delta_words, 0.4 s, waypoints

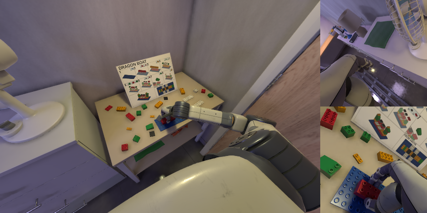R 38 569 400, 0 100 0, -42 0 91, 26, tips 15 25 124, 24 66 126, 6 67 125, -11 42 56, -22 42 50. L -344 79 41, -1 100 -6, 100 2 4, 96, tips 15 12 123, 21 -106 124, 4 -106 125, -13 -107 122, -28 -104 102. Base. Head -29 48. Camera 601, 0 74 67, 100 0 0

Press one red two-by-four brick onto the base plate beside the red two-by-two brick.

R right 1 down 10 near 1 ccw 1 close 16t506539483i497479492m499482492r501500500l501499501 L away 1 B500500500 E500500
